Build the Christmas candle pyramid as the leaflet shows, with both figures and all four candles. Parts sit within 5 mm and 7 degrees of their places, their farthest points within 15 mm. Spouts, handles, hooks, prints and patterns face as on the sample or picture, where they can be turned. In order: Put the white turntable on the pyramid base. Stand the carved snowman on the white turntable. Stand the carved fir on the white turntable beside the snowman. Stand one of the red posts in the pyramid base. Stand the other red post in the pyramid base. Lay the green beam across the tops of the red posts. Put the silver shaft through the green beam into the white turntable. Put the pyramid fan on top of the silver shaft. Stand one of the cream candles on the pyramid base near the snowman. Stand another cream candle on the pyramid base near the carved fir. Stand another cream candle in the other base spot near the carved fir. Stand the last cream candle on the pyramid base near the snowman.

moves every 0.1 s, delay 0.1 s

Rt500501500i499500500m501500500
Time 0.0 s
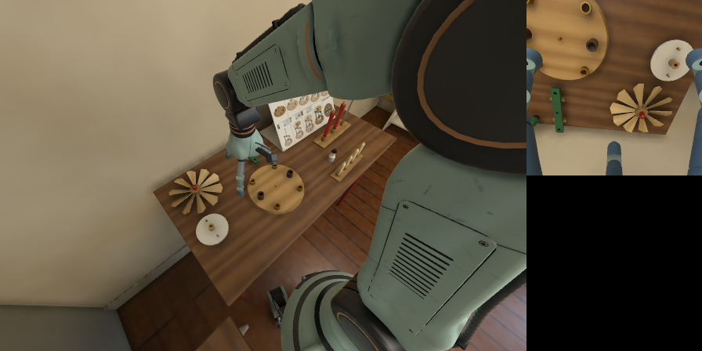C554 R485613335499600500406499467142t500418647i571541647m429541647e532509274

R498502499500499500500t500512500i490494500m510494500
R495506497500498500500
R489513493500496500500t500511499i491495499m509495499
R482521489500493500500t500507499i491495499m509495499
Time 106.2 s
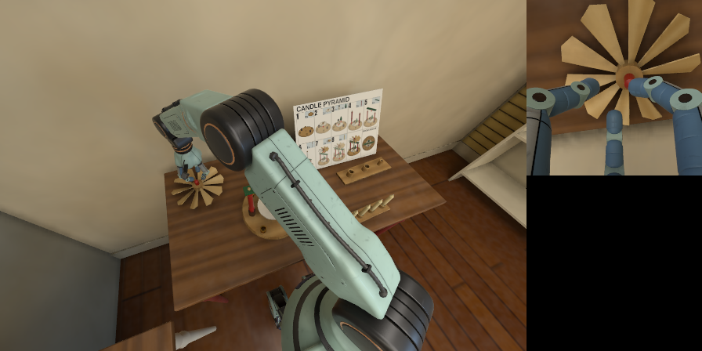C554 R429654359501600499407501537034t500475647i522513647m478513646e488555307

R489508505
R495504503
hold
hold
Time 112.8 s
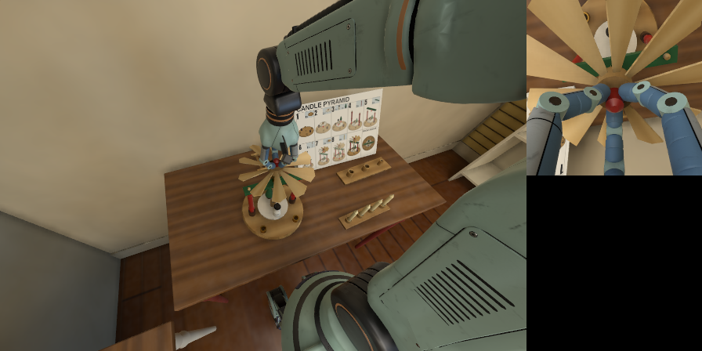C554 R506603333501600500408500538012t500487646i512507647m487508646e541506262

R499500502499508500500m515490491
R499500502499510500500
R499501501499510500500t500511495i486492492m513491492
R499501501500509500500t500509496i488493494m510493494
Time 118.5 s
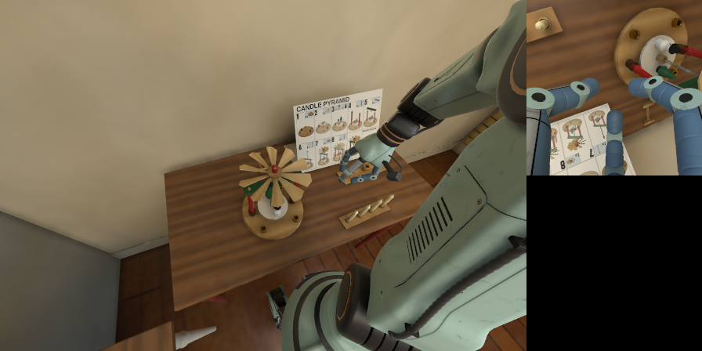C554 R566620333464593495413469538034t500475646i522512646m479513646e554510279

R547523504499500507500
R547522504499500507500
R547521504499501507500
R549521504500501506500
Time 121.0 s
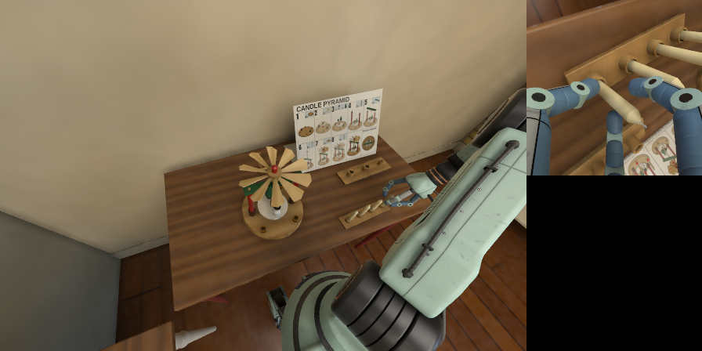C554 R620666337446584493422453541034t500475646i522512646m479513646e603552307

hold
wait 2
Rt500505500i496498500m503498500
hold
Ri496498500
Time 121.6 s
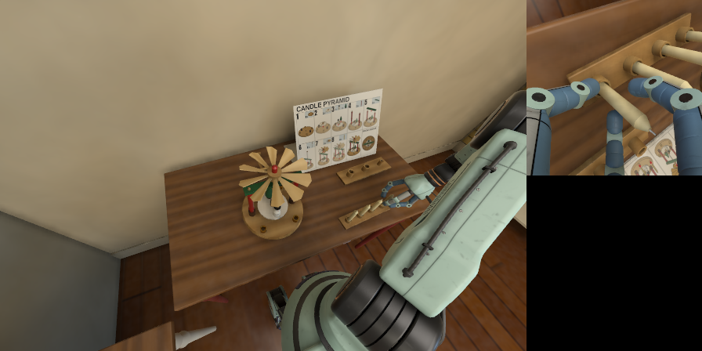C554 R619666337446584493422453541031t500477646i520511646m480512646e604552307

Rt500505500i496498500m503498500
Ri496498500m503498500
Rt500505500i496498500m503498500
Rt500505500i496498500m503498500
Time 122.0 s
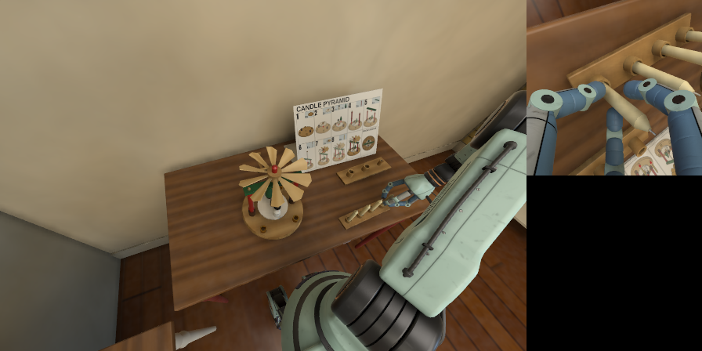C554 R620666337446584493422453541020t500483646i515509647m484510646e604552307

Rt500505500i496498500m503498500
Rt500505500i496497500m503498500
Rt500505500i496497500m504498500
Rt500502499i497498498m503498499
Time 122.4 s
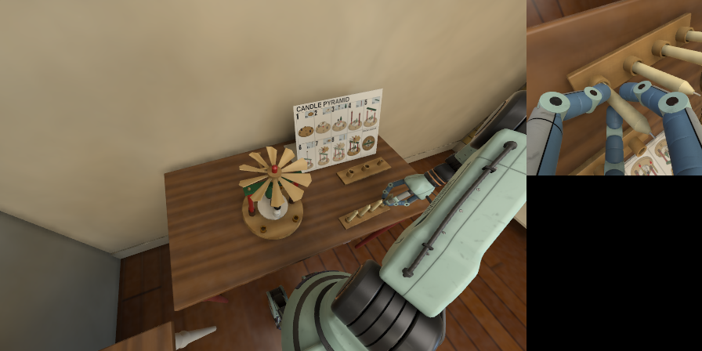C554 R620666337446584493422453541013t500488647i512507647m485509647e604552307

Rt500507496i490495494m509494495
Rt500512493i484491489m516490490
Rt500513492i483491489m517490489
R500498500i484492490
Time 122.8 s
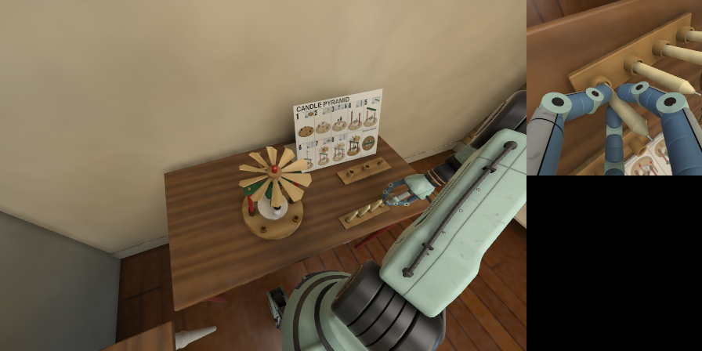C554 R620666337446584493422453541009t500489646i510505645m487508646e604552307

R500496500i485493491
R500492499t500511494
R500486499
R500485500
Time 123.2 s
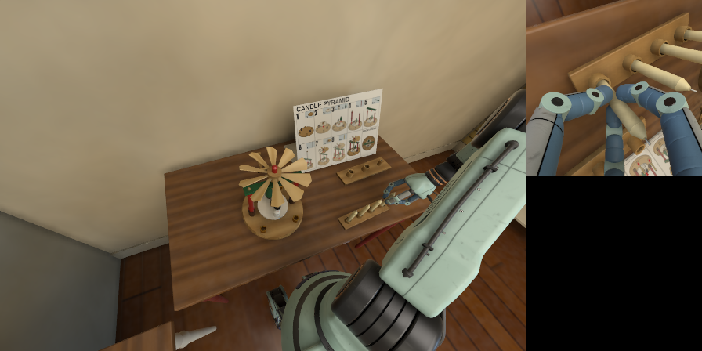C554 R620664337446584493422453541009t500490645i510505645m487508646e602550306

R500489500
R500494500
hold
hold
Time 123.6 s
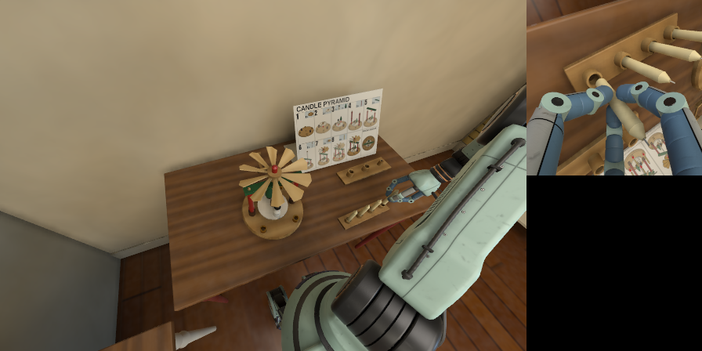C554 R620659337446584493422453541009t500490645i510505645m487508646e602548305

hold
R496497504i484494491
R491493509500499500500
R481490514501499499500
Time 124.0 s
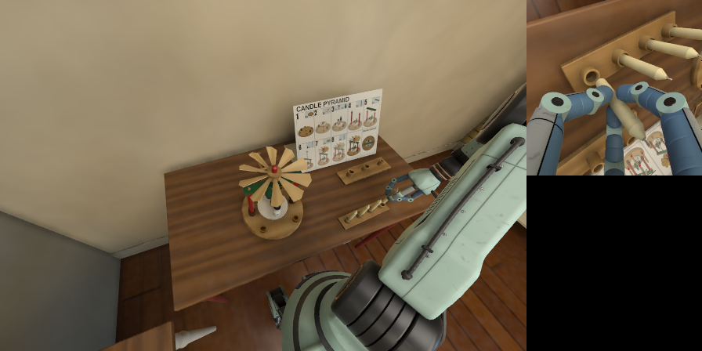C554 R618658339446584492422453541009t500490645i510505645m487508646e600547306

R471489517501498499500
R461490514501498499500
R453492507501497498500
R451495500501497498500m517489489
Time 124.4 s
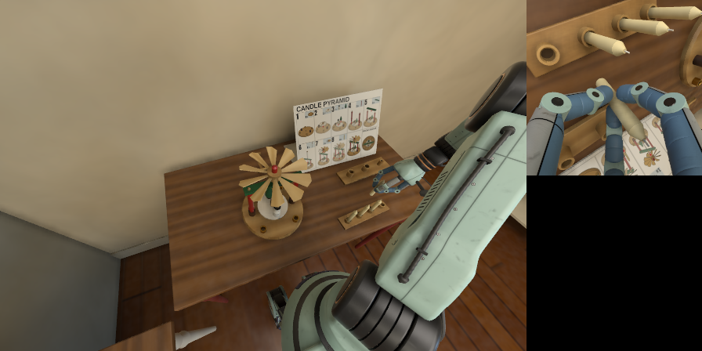C554 R601654344448585492419454537009t500490645i510506645m487508646e589539307

R449497495502497499500
R450498491502497499500
R451499489501497499500i485495492m517490489
R452500487501497499500
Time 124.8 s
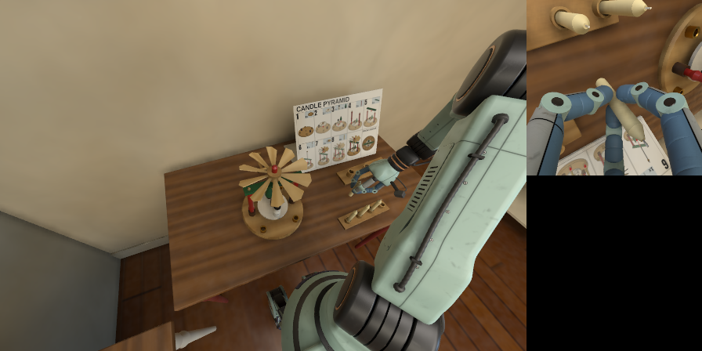C554 R577653340451587492416456532009t500490645i510506645m486507646e576530306

R453500485501497499500
R453501484501497498500
R453501483501497498500
R453502481501497499500
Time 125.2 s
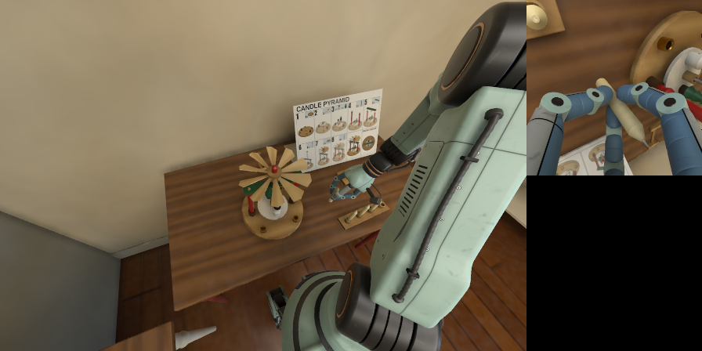C554 R558654334454588491414458528009t500490645i510506645m486507646e563523303

R454502480501497499500
R454503480501497499500
R456504481501497499500
R463505484501497500500
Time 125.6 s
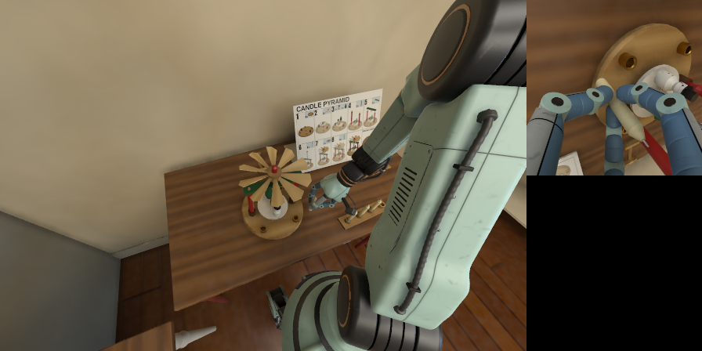C554 R538655325456590490412459523009t500490645i510506645m486508646e553520299

R470504487
R480504492500499500500
R488503496
R494502498
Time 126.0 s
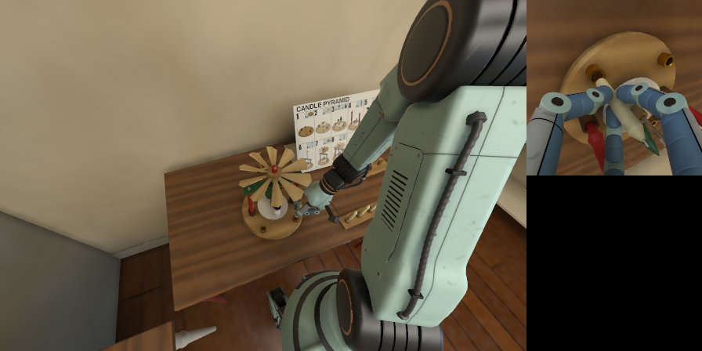C554 R528657321457590490411460521009t500490645i510506645m486507646e548519299

hold
hold
hold
R503502500501500500500
R505504500502500501500
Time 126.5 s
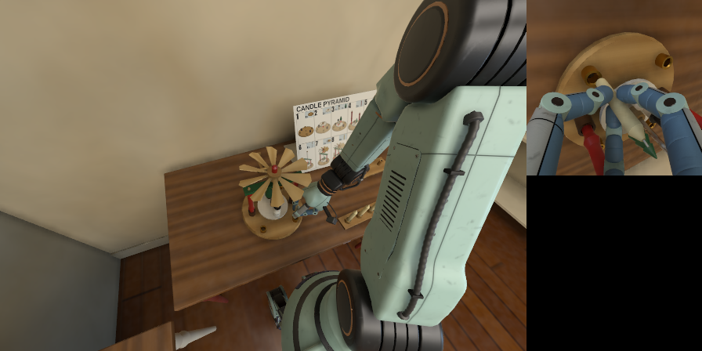C554 R528658321457590490411459521009t500490645i510506645m486507646e548520299

R504504500502500501500
R502505500
R500507500
R499508500
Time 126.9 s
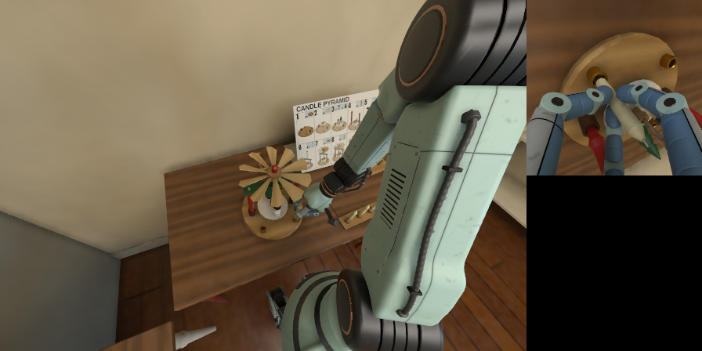C554 R530660321456589492411458520009t500490645i510506645m486507646e549521302

R499509500
R499511500
R499512500
R499511500t499509495m518489488
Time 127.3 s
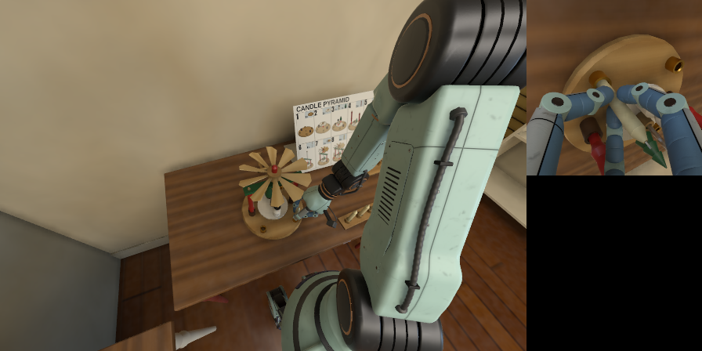C554 R529664321456589492411458520009t500491645i510506645m487508645e549524306

R499508500
R499506500
hold
Rt499508497m517488490
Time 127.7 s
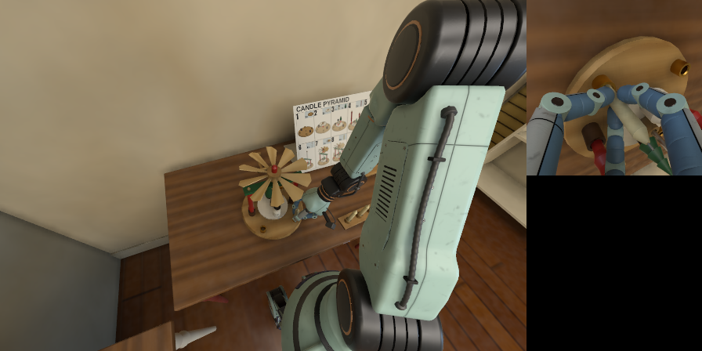C554 R529665321456589492411458520008t500492644i510507645m487510645e549525307

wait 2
R498503501t499504498i492497496m509493495
R498501501t500500499i500499500m501500500
R498499500t500498500i502501500m498501500
R499498499t500496500i503502500m497502500
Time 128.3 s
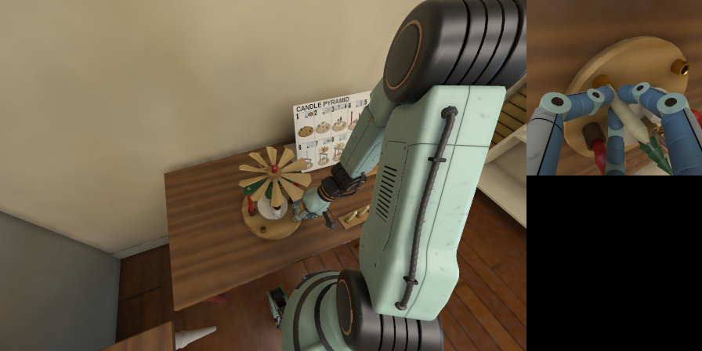C554 R529665321456590492411458520011t500490644i511507646m485510645e549525306

R501496498t500487501i510506500m491505500
R503494498t500484501i510506500m489505500
R508494499t500488501m492503501
R512494500t500495501m498499501
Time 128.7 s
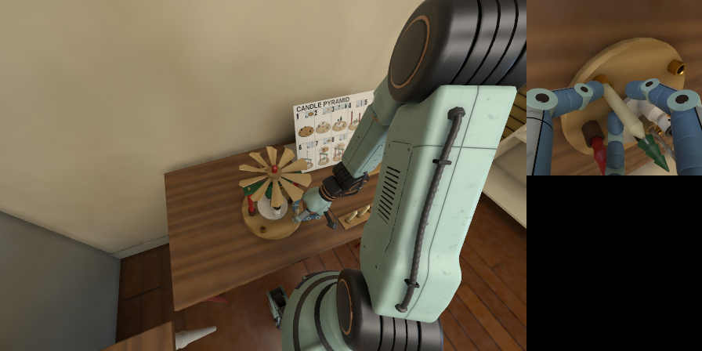C554 R531663320456589492411458520035t500475645i520513646m476515645e550523304

R518493501i502500501m502498501
R522491503500501499500t500500501
R526489505497504495500
R528489506494507491500
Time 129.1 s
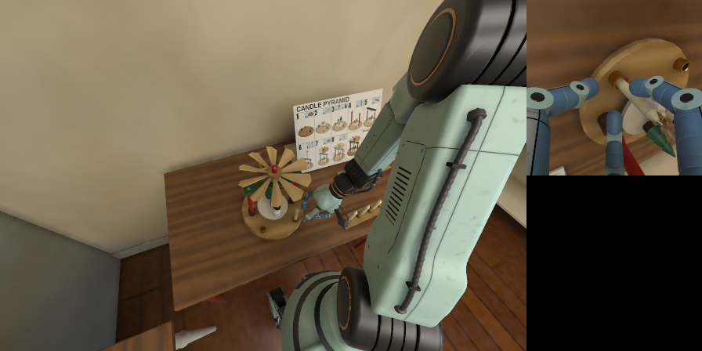C554 R540659321458591492411461523036t500474646i522513647m478513646e554520300

R529488507493509488500
R529488507492510486500
R529489508492511486500
R529489509493512485500
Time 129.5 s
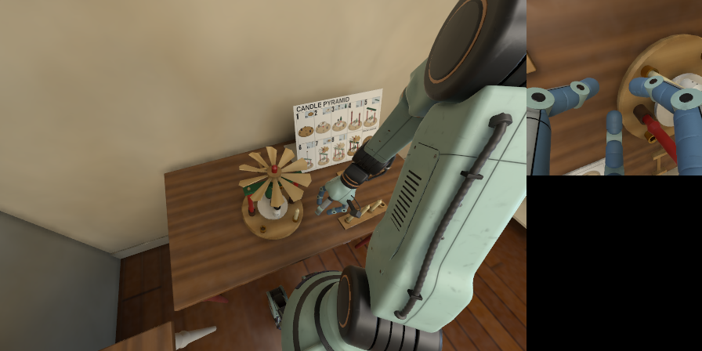C554 R554654324474596486410482541035t500474647i522513647m478513646e553517295

R527490508494511485500
R526491508494511485500
R526492509495512485500
R526492509496512485500
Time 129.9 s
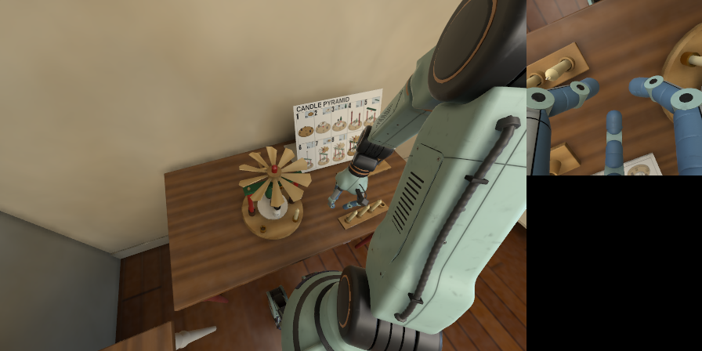C554 R566649328493598481418505557035t500474647i522513647m478513646e553516294

R526493508496512484500
R526494507496512484500
R526494507497511484500
R528495506498511484500
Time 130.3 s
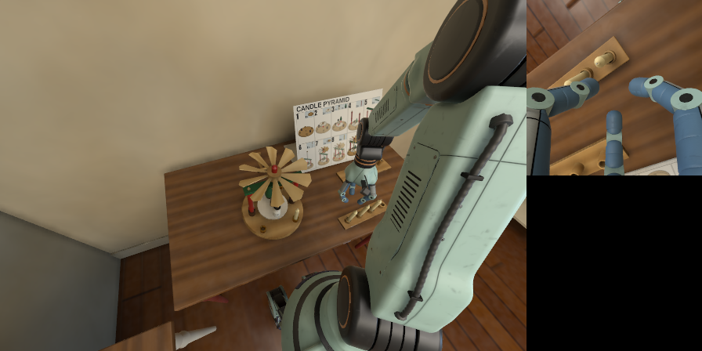C554 R579646331512596475433526569035t500474647i522513647m478513646e553518296

R529496504499511484500
R530497503499511483500
R531497502500511483500
R532498500500511484500
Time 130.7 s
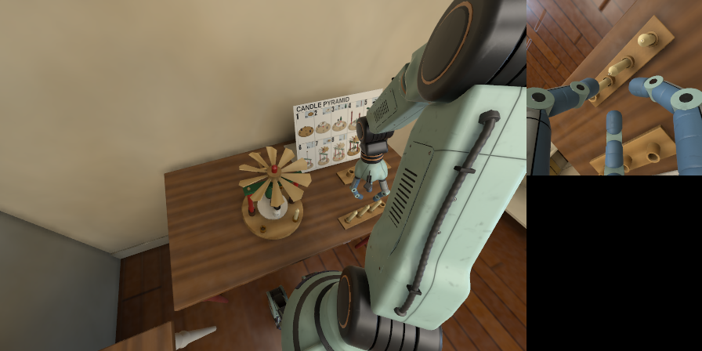C554 R593645332530591470454541579035t500474647i522513647m478513646e555520300

R529500500501509486500
R525502499501507488500
R517503499501504491500
R509504500501502495500
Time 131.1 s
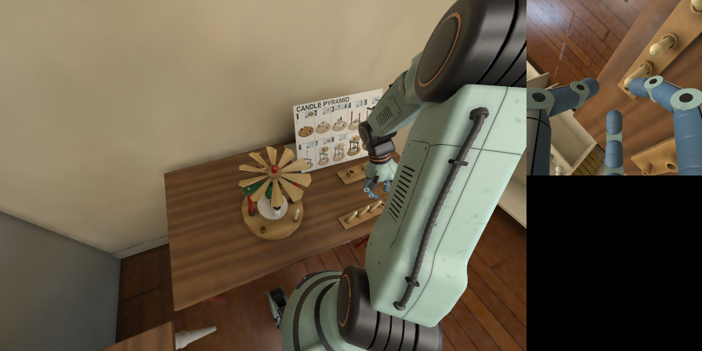C554 R604645332542585467471547583035t500474647i522513647m478513646e557523303

R504503500500501498500
hold
hold
hold
R497507500500500499500t500501500
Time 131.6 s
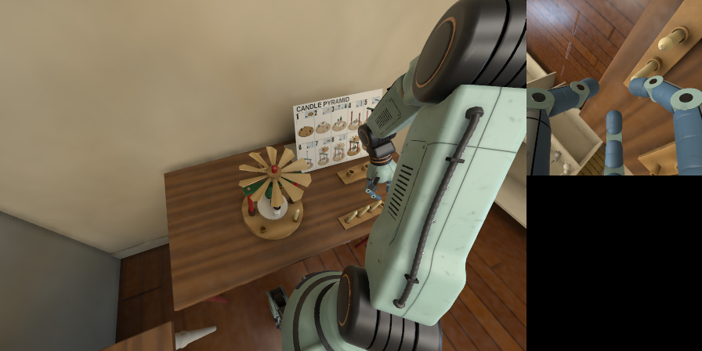C554 R605646332543584467472547584035t500474647i522513647m478513646e558524304

R495515500
R497527500
R499535500
R500536500
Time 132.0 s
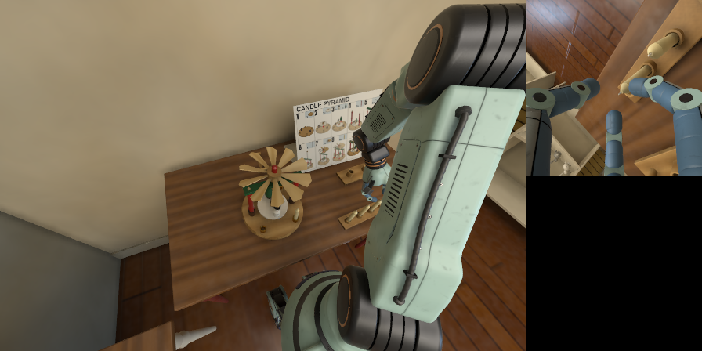C554 R604654332544584466473548584035t500475647i522513647m478513646e559530312

R500530500
R500520500
R499513500
R500506500
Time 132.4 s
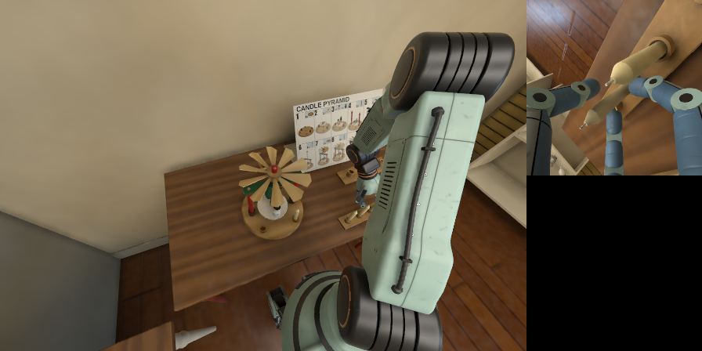C554 R604666332544583466473548584035t500475647i522513647m478513646e561536317

R500502500
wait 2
R501500500t500505500i495497500m504498500
hold
R501500499t500505500i495497500m504498500
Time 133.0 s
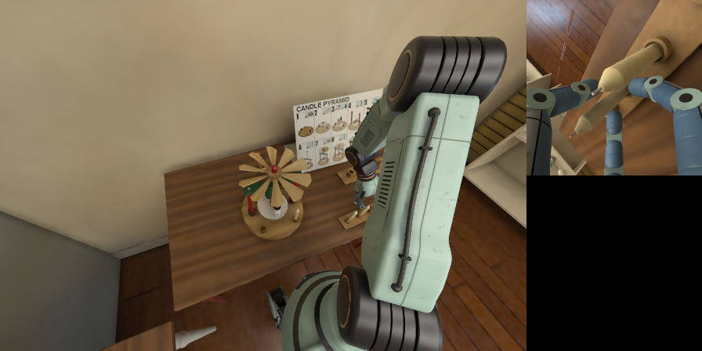C554 R604667332544584467473548584031t500478647i520512647m479512646e561537318

Rt500505500i495497500m504497500
Rt500505500i495497500m504497500
Rt500505500i495497500m504497500
Rt500505500i495497500m504498500
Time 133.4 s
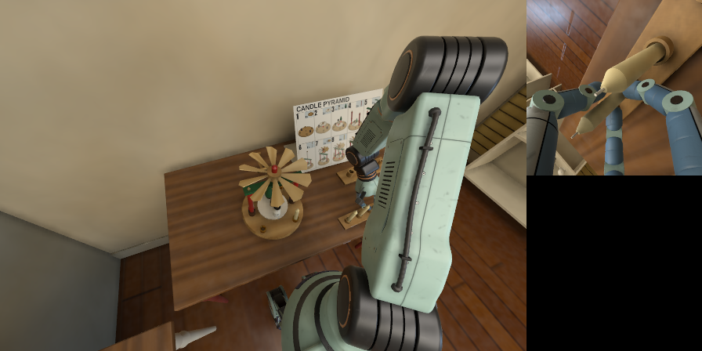C554 R604667331544584467473548584018t500484647i515508647m484509647e561537318

Rt500505500i495497500m504498500
Rt500503500i497498499m502499500
Rt500505497i493496495m507496496
Rt500510494i486492491m514492492
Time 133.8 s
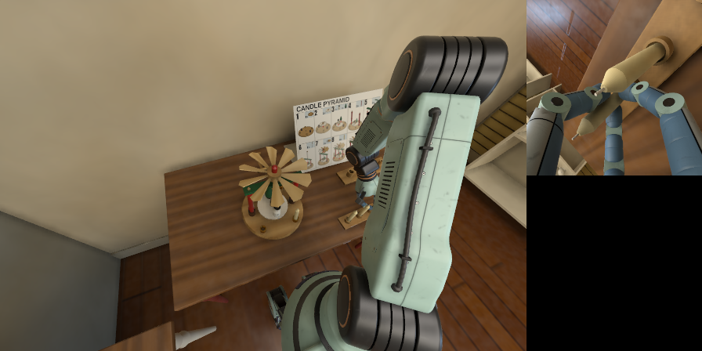C554 R604667332544584467473548584013t500487647i512507648m486508647e561537318

Rt500513492i482490488m519489488
Ri483492489m518490489
Rt500507497i489495494m513493493
R500498500
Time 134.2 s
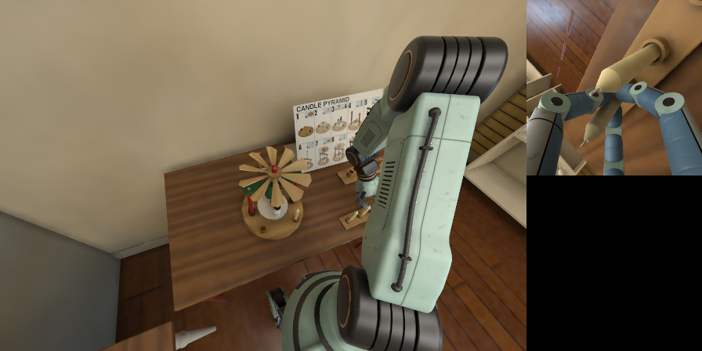C554 R604667331543584467473548584009t500489645i510505646m486507646e561537318

R500495500i489496494
R500489500t500507496
R500484500
R500486501
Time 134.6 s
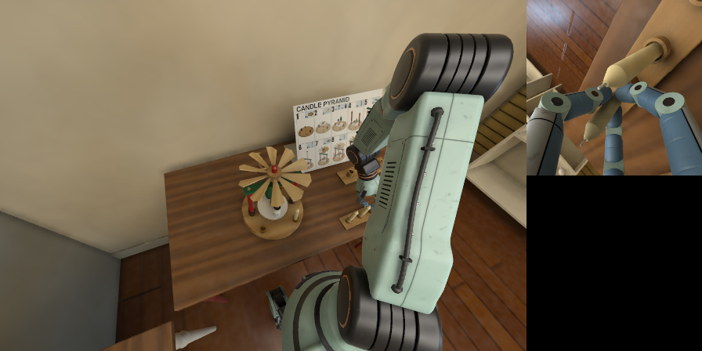C554 R604663332544584467473547584009t500489646i510505646m486507646e560534315

R500491500
R500495500
hold
Ri488497494
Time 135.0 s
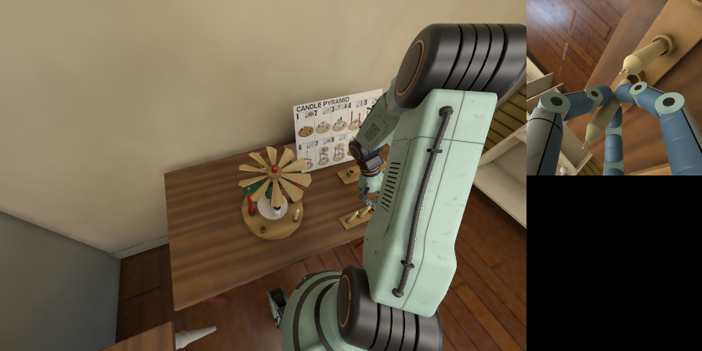C554 R604660331543584467473548584009t500489645i510505646m486507646e560532313

hold
R500499501
R496495503
R491489506501500500500
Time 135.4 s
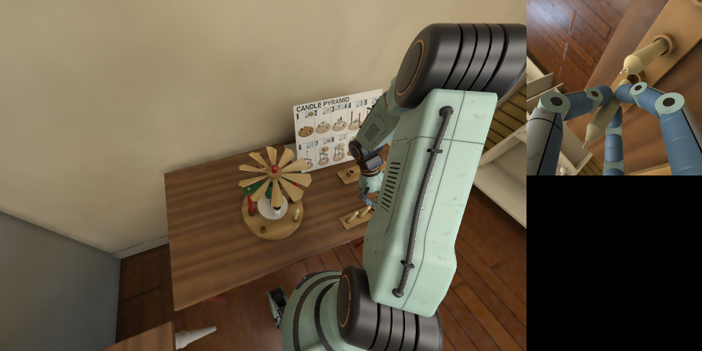C554 R604660332543584467473548584009t500489645i510505646m486507646e559531313

R481481512i488498495m514492492
R472474518
R467471522501501501500i488497494
R464471524t500509496i486496493m516491490
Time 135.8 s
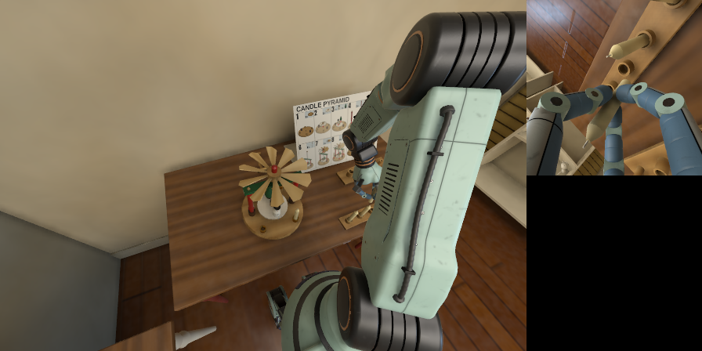C554 R594650338543584468473547584009t500489645i510506646m486507646e552527309

R462471526t500510495i484495491m518490489
R461472527501501500500m519490488
R461474528501501501500
R461477528501501501500
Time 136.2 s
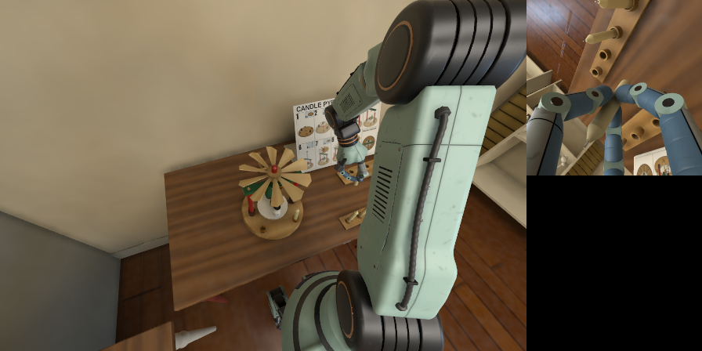C554 R577638350542585469474545585009t500489645i509505646m486507646e544525307

R460479529
R459482529501501501500
R457486529
R457489529501501501500
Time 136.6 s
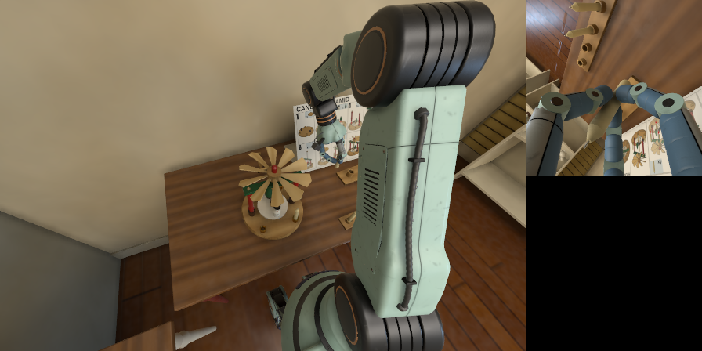C554 R559629362541586469474543586009t500489645i509505646m486507646e537528310

R455495529502501501500
R455501528
R453506525501500501500
R452512523502501501500
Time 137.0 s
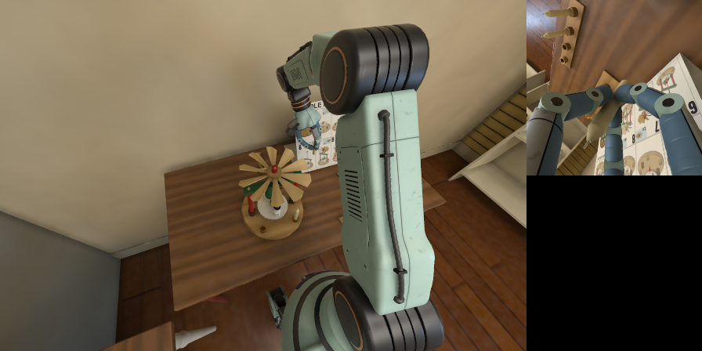C554 R538627375540587470474542587009t500489645i509505646m486507646e529537318

R452517517502501501500
R452521510
R452523502501500501500
R453524494502501501500
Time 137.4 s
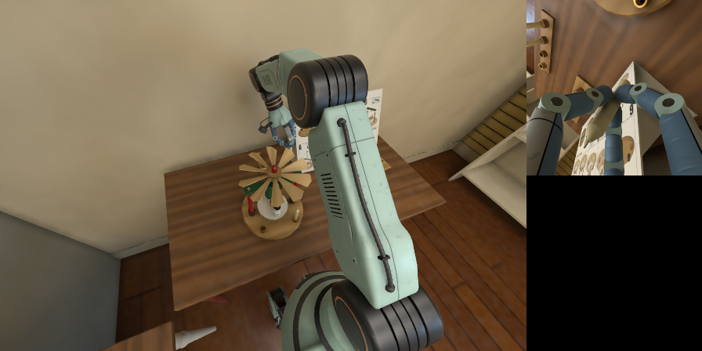C554 R517635381539587471475540588009t500489645i509505646m486507646e518549323

R454523485502501501500t499508496i487497493m517492490
R457521477502501501500t499506497i488498494m515492491
R460520470t499505497i489498495m515493491
R463519466501501502500t499507497i488497494m518491489
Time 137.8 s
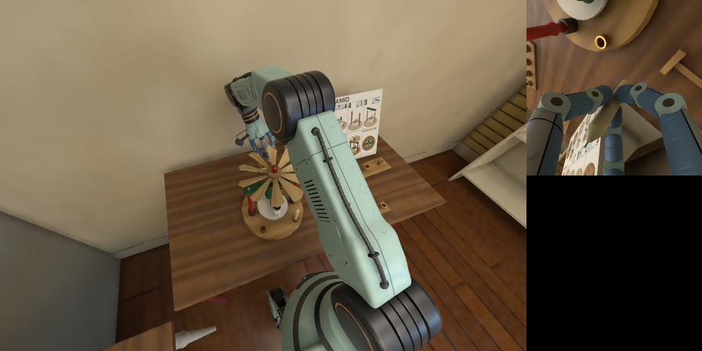C554 R497645373538589473476538589009t500489645i509506646m486507646e509551320

R467518462t499509496i486496493m519490488
R473517459501500501500t499510495i484496491m520489487
R484517462501500501500t499510495
R494515468t499510495m519490488
